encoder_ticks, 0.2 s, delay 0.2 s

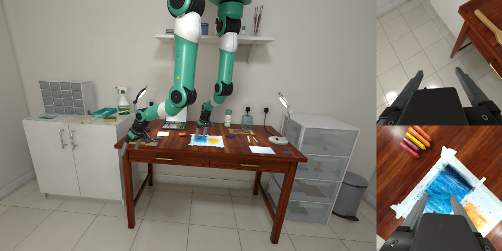R joints 37 -8 67 4 -44 -14, 193 -331 23, 23 -11 -97, -44 -90 0, 56. L joints 0 -6 75 0 -41 0, 330 200 83, 48 0 -88, 0 -100 0, 80. Torso joints 468. Base. Camera -379 781 517, 49 -81 -31, -85 -53 4
2473,1954,2809,2094,1543,1893,56,2048,1984,2906,2047,1580,2049,80,468,0,0,2048

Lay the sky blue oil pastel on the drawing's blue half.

2467,1968,2776,2089,1556,1898,50,2048,1985,2906,2048,1580,2048,80,468,0,0,2048
